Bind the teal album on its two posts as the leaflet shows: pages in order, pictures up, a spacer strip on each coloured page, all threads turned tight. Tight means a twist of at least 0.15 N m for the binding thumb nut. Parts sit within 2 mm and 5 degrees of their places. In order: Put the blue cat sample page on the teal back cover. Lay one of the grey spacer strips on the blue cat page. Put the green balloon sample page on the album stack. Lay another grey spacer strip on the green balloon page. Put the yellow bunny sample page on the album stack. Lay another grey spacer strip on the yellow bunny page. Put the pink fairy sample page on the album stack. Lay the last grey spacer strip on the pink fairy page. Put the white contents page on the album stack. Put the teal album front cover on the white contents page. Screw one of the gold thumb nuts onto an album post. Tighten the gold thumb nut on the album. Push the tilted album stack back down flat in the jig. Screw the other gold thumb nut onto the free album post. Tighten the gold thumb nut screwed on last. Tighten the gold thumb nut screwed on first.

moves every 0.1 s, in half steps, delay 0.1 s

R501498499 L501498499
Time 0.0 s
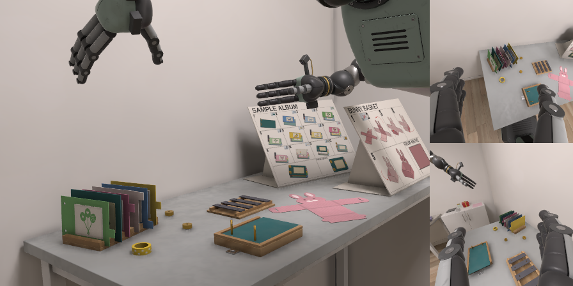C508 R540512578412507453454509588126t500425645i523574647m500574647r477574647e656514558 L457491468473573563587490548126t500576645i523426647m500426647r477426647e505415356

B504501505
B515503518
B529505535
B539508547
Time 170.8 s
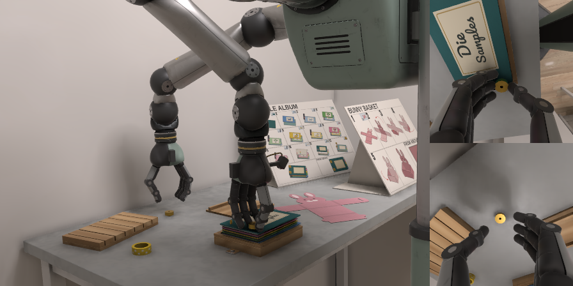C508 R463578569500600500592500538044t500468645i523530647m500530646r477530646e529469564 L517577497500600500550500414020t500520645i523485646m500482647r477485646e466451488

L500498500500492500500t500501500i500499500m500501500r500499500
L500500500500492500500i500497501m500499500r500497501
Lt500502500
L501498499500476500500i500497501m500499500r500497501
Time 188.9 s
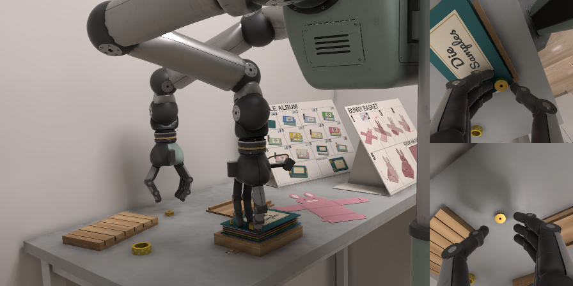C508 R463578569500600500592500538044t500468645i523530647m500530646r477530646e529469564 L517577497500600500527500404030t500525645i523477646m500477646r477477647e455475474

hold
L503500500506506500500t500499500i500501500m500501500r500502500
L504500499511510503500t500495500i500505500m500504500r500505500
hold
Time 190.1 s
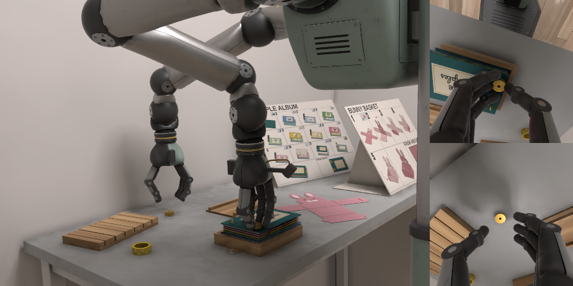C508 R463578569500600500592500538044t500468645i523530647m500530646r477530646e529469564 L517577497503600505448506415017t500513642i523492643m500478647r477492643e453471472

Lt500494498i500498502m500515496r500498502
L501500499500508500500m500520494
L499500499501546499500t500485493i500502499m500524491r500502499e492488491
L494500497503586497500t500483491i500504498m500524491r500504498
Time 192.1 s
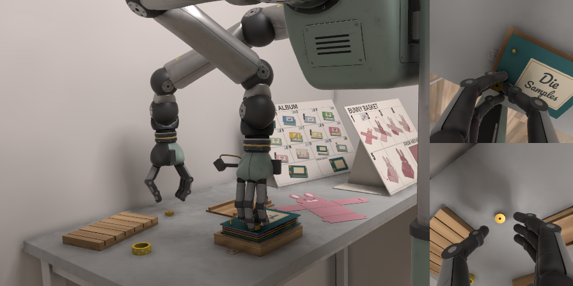C508 R463578569500600500592500538044t500468645i523530647m500530646r477530646e529469564 L518577499493599488553514584016t500510643i523501641m500476648r477501641e471458492

L503500494500582500500e501518504
L502500496500578500500i500501500m500533487r500501500
L500502497500548500500
hold
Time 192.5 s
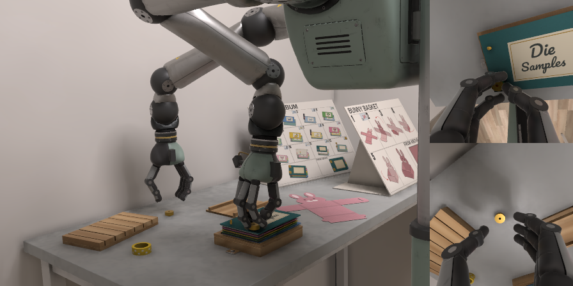C508 R463578569500600500592500538044t500468645i523530647m500530646r477530646e529469564 L519577498488599493588514545016t500510643i523501641m500476648r477501641e472459493

hold
Re499504496 L500500500501524501500e490516493
L500500497501548501500e485524490
L499502496500554500500
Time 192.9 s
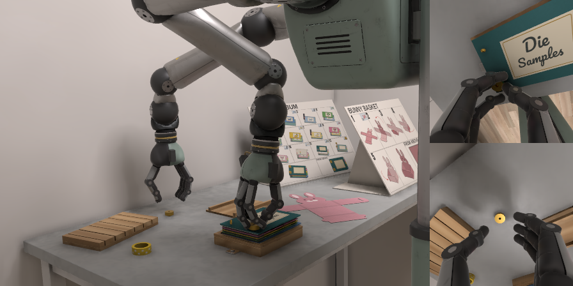C508 R463578569500600500592500538044t500468645i523530647m500530646r477530646e529469564 L519577497487599496596514526016t500510643i523501641m500476648r477501641e471462493

L499502496500554500500
L499500496501556501500t500484493m500533486
L499500496500558500500
L497502497500556500500
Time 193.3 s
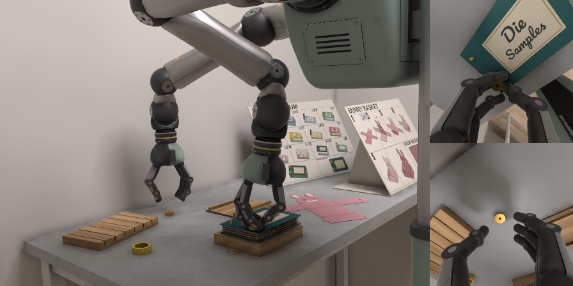C508 R463578569500600500592500538044t500468645i523530647m500530646r477530646e529469564 L519577496486599502598514484017t500510643i523501641m500476648r477501641e472460493

L497502497500556500500
L497500497500556500500
L497500497501554499500
L499502499501534499500
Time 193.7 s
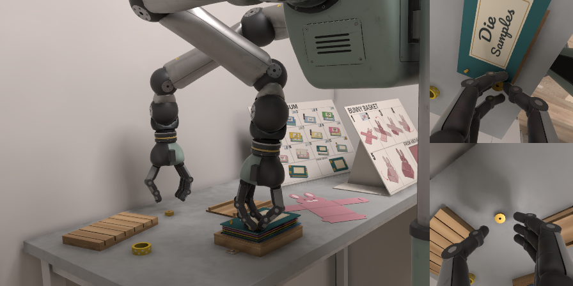C508 R463578569500600500592500538044t500468645i523530647m500530646r477530646e529469564 L519577496488599507583514445017t500511644i523501641m500477648r477501641e470458492

hold
hold
L500500500501518501500
L499502499501538501500
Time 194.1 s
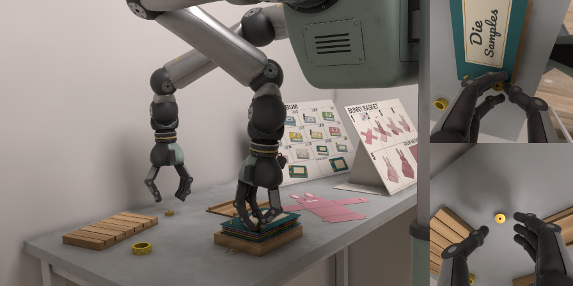C508 R463578569500600500592500538044t500468645i523530647m500530646r477530646e529469564 L519577495490599509576513436017t500511644i523501641m500477648r477501641e470457492

L499502499500546500500
L496502498500544500500
L497502500500536500500
L497502500500528500500
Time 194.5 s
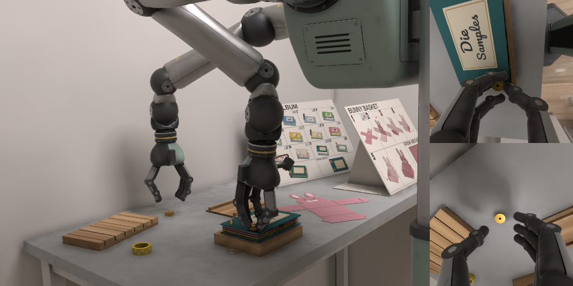C508 R463578569500600500592500538044t500468645i523530647m500530646r477530646e529469564 L518577495493599512551514415017t500511644i523501641m500476648r477501641e468456490

L501500501501524499500m500533485e519464512
L501500501501520499500e579416549
L499500501500512500500e573426544
hold
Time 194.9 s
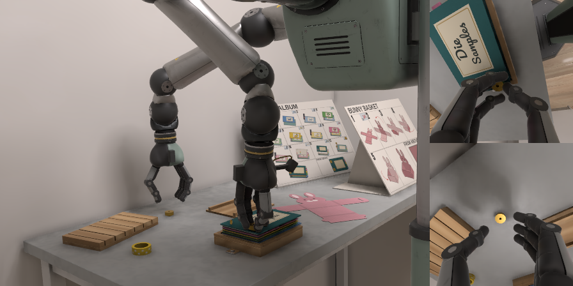C508 R463578569500600500592500538044t500468645i523530647m500530646r477530646e529469564 L518577495495599513537514408017t500511644i523501641m500476648r477501641e476446495

hold
hold
L499500501500496497500t500487495m500521493
L500500503497492497500t500496499m500509498e479506487
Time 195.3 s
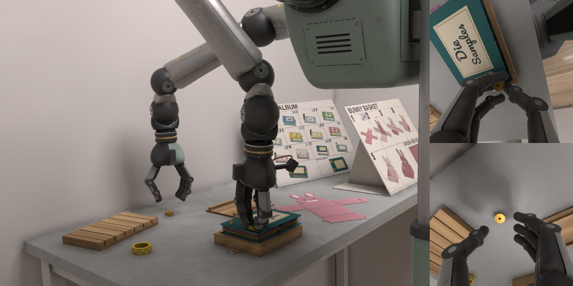C508 R463578569500600500592500538044t500468645i523530647m500530646r477530646e529469564 L518577495495599512536513408017t500511644i523501641m500477648r477501641e479443496

L498500504496494498500t500501500m500499500
L497500506494496497500i500499500r500499500
L498502507492498497500t500500499i500498500r500498500e507484502
L497502508490498495500t500500499m500499500e521474508
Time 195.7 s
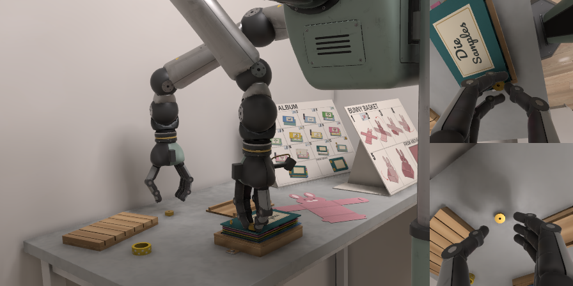C508 R463578569500600500592500538044t500468645i523530647m500530646r477530646e529469564 L518576495497600509539509409021t500514645i523501641m500476648r477501641e477443495

L497500508492500497500t500501499i500496500m500497499r500496500e525474509
L497500508494492497500t500505499i500488502m500494499r500488502e510486502
L498502507496454496500t500509499i500482504m500494499r500482504e451526474
R501498499 L500502503497416497500t500509499i500482504m500497499r500482504e407564450
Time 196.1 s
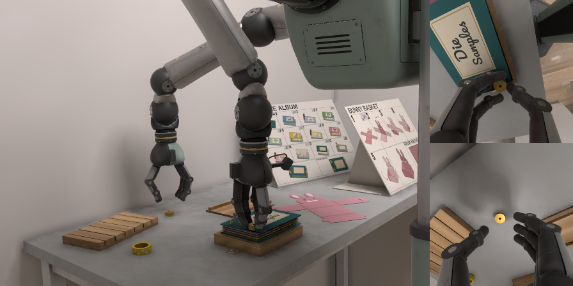C508 R463578569500600500592500538044t500468645i523530647m500530646r477530646e529469564 L517577496499600502541502409027t500518645i523497641m500474648r477497641e482438497

L500500500499394499500t500508500i500487503m500500499r500487503e410578445
L500500497500388500500t500502501i500493502m500502500r500493502e438570454
L503500497500386500500i500496501m500503500r500496501e455556460
L504498499500386500500t500498501i500498501m500503500r500498501
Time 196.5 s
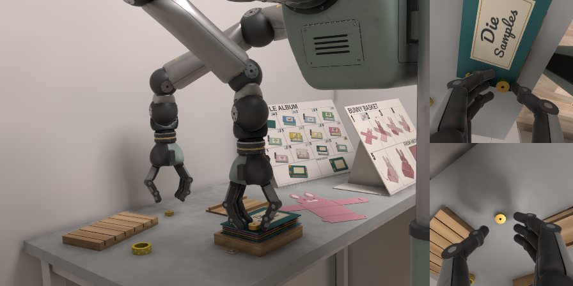C508 R463578569500600500592500538044t500468645i523530647m500530646r477530646e529469565 L517577497500600500592500460038t500527644i523479646m500471647r477479646e465453487

L504498499501386501500m500503500
L503500500501386501500
L503500500500386500500m500502500
L501500499500394500500m500502500
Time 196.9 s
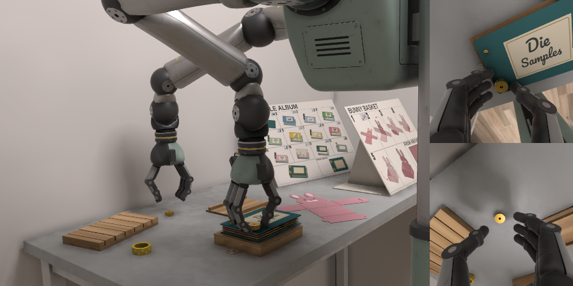C508 R463578569500600500592500538044t500468645i523530647m500530646r477530646e529469565 L517577497500600500589500545033t500525645i523477647m500474647r477477647e460461482

L501500499501434501500m500502500
L501500499501478501500
hold
L503500500500500500500
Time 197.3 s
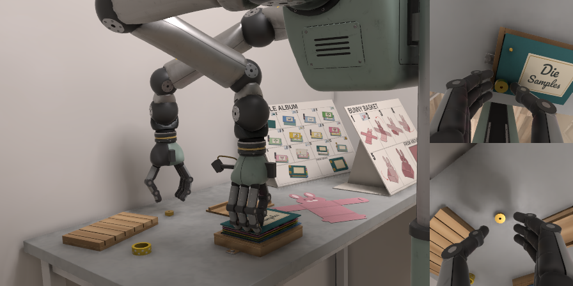C508 R463578569500600500592500538044t500468645i523530647m500530646r477530646e529469565 L517577497500600500556500583030t500525645i523477647m500477647r477477647e458465480

L501500499499500501500t500498500i500502500m500502500r500502500
L503498500496506504500t500495500i500505500m500505500r500505500
L503498500491510505500i500505500
L503500500493506504500t500495500i500505500m500505500r500505500
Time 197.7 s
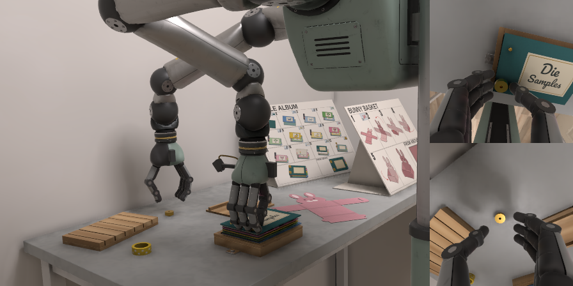C508 R463578569500600500592500538044t500468645i523530647m500530646r477530646e529469565 L517577497498600497559504581025t500522645i523481647m500480647r477481647e460464482

L501500499t500496498i500501499m500502499r500501499
Lt500490496i500504498m500506498r500504498
L501500499500502500500t500483492i500507497m500510496r500507497
Lt500482492i500508497m500511496r500508497
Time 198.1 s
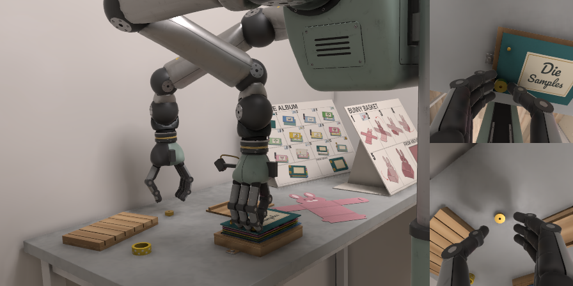C508 R463578569500600500592500538044t500468645i523530647m500530646r477530646e529469565 L517577497497600496560505580021t500519644i523484645m500480647r477484645e461464483

Lt500481492i500507498m500512496r500507498
Li500506498m500515495r500505498
Lt500484494i500503500m500516495r500503500
Lt500487495
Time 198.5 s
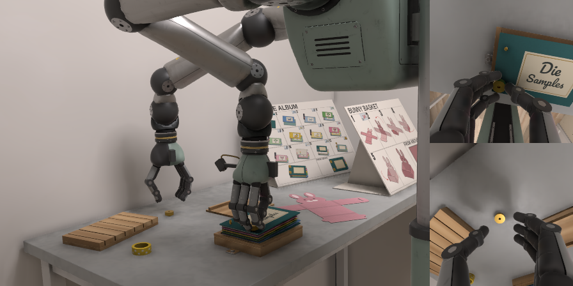C508 R463578569500600500592500538044t500468645i523530647m500530646r477530646e529469565 L517577498497600496560505580019t500514643i523493643m500478647r477492643e461464483

L502498496t500486494m500518494
L503500497497506503500t500480490i500504498m500521493r500504498
L504500499494512505500t500479489
L506498500494514505500t500478489i500505498m500522492r500505498
